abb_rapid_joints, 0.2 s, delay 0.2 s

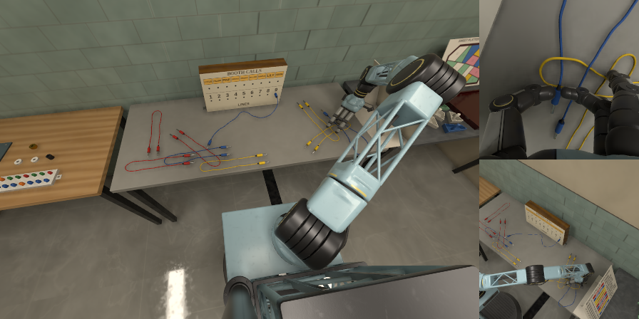R joints 53 61 22 66 -19 68 -155, 664 -526 8, -13 14 -98, -55 81 19, 7, tips 0 -18 157, 30 95 176, 0 12 160, -30 94 176. Torso joints 494. Base. Camera 8 193 781, 52 -8 -85, -14 -99 0
MoveAbsJ [52.8,60.8,22.2,65.7,-19.2,68.2,-154.7], vmax, fine, tool0;
g_MoveTo 7.4;
Set_thumb [0.0,-18.4,157.2];
Set_index [30.3,94.9,176.4];
Set_middle [0.0,12.4,159.8];
Set_ring [-30.3,94.3,175.9];
Set_torso [494.1];
Set_base [0.0,0.0,0.0];

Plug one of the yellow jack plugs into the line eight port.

MoveAbsJ [52.8,60.5,22.1,65.8,-19.4,68.3,-154.8], vmax, fine, tool0;
g_MoveTo 0.0;
Set_thumb [0.0,-9.8,153.1];
Set_index [30.3,94.5,176.6];
Set_middle [0.0,-0.7,152.7];
Set_ring [-30.3,94.4,175.8];
